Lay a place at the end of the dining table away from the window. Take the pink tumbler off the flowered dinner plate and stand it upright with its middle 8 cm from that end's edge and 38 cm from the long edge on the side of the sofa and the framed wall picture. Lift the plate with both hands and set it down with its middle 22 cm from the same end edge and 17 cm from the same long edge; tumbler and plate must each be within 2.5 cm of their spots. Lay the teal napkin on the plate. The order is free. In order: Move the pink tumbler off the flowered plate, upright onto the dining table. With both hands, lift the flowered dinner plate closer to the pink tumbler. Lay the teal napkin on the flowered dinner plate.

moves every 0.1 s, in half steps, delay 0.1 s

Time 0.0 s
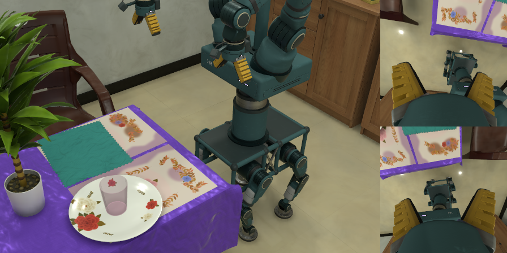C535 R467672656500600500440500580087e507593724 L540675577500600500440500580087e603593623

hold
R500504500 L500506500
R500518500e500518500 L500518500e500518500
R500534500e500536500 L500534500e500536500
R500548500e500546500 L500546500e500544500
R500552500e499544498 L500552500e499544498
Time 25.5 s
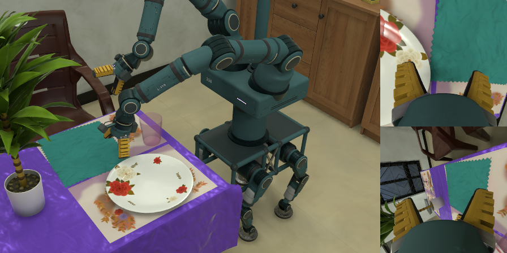C535 R426719637423555468546583533085e488631705 L440752583469595494446487583082e529671607

L467516523490502493500
L471514522491502494500
L476512515494502495500
L479512516495502496500
L486508511496500498500
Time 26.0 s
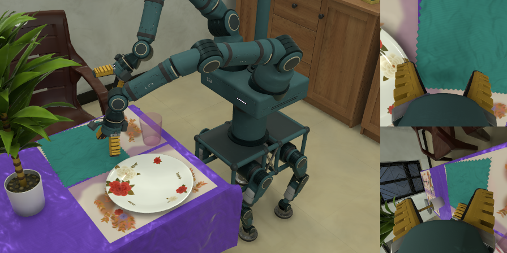C535 R426719637423555468546583533085e488631705 L432757589474596487447497585082e521679616

L489504508497500500500
hold
hold
hold
hold
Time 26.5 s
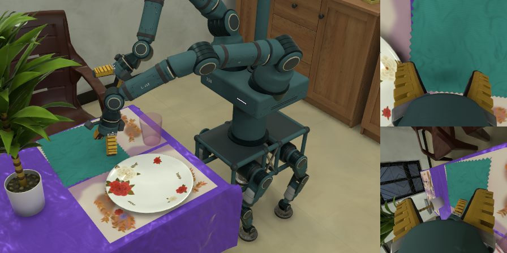C535 R426719637423555468546583533085e488631705 L429758591475596485447500585082e518682618

L499514498
L500530497
L500542497
L500542497
L499534498
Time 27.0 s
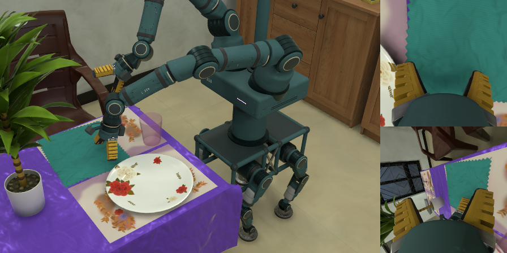C535 R426719637423555468546583533085e488631705 L429764590475596485447499585082e518686618

L499524498
hold
L500504500
L500504500499500498497
L500502500500500500490
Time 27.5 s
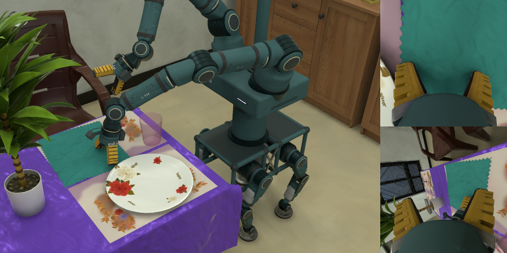C535 R426719637423555468546583533085e488631705 L429768590475596485447500585082e517690619

L500502500500500500500
hold
hold
L503508500500500500493
hold
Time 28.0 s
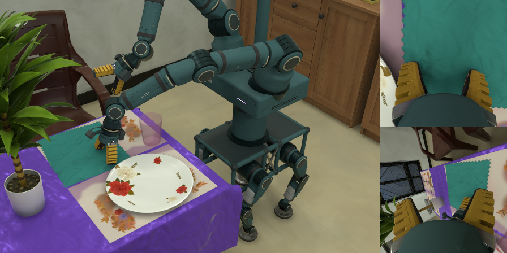C535 R426719637423555468546583533085e488631705 L429768590475596485447500585074e517690619

hold
hold
L501508502500500497490
L500504500500500497490
L500504500502500499490
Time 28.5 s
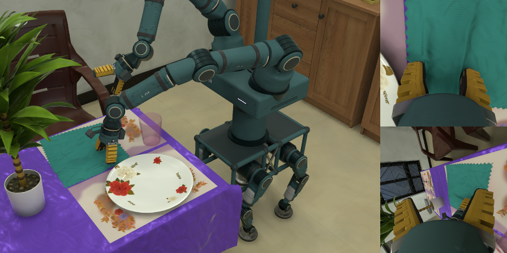C535 R426719637423555468546583533085e488631705 L429767590475596485447500585064e517689619

L500502500500500500490
L501502502500500500490
L500500503500500500490
L500502500500500500490
L500502500500500500490
